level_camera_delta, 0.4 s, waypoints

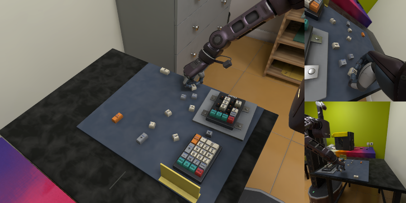R 117 631 668, 0 100 0, -95 0 -30, 7, tips 14 24 90, 15 50 92, 6 37 58, -8 35 51, -18 34 47. Base. Camera 665, -5 72 69, 100 6 0

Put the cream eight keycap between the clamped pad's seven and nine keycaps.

R527478462500432499498t500501499i500497499m500500500r500500500l500500500
